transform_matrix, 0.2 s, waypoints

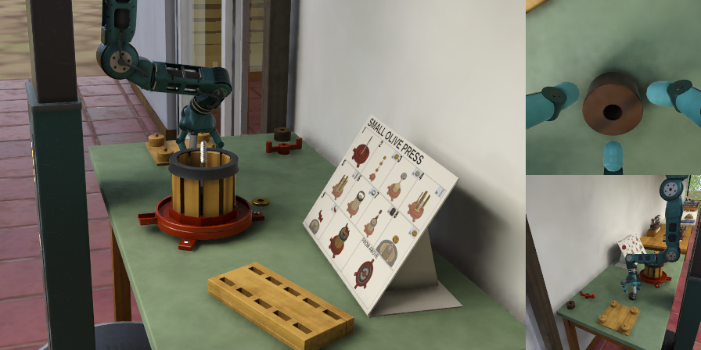R 252 65 41, 0 0 -100, 53 -85 0, 66, tips 0 -41 152, 35 20 153, -36 21 153. Base. Camera -247 -1801 723, 32 88 -35, 94 -34 3
matrix: 0.849 0.528 0.000 0.252 0.528 -0.849 0.003 0.065 0.002 -0.003 -1.000 0.041; gripper: 0.066; thumb: 0.000 -0.041 0.152; index: 0.035 0.020 0.153; middle: -0.036 0.021 0.153
base: 0.000 0.000 0.000

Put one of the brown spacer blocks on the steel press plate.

matrix: 0.849 0.529 0.001 0.252 0.529 -0.849 0.004 0.065 0.003 -0.003 -1.000 0.031; index: 0.035 0.021 0.153
